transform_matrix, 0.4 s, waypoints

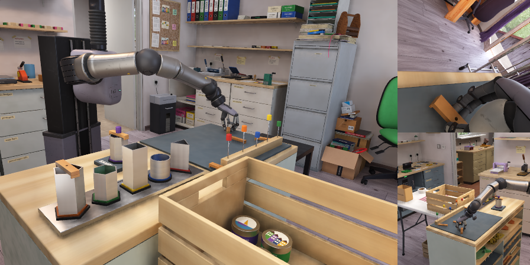R 602 124 23, 0 0 -100, 99 16 0, 12, tips 13 25 104, 20 49 105, 5 50 105, -8 34 55. Base. Camera 810 -1016 340, -28 92 -28, 95 30 5
matrix: -0.160 0.987 -0.001 0.602 0.987 0.160 0.000 0.124 0.000 -0.001 -1.000 0.023; gripper: 0.012; thumb: 0.013 0.025 0.104; index: 0.020 0.049 0.105; middle: 0.005 0.050 0.105; ring: -0.008 0.034 0.055
base: 0.000 0.000 0.000

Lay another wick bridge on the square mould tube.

matrix: -0.143 0.990 -0.002 0.601 0.990 0.143 0.000 0.118 0.000 -0.002 -1.000 0.038; gripper: 0.000; thumb: 0.015 0.042 0.099; index: 0.018 0.040 0.103; middle: 0.005 0.042 0.102; ring: -0.008 0.034 0.051
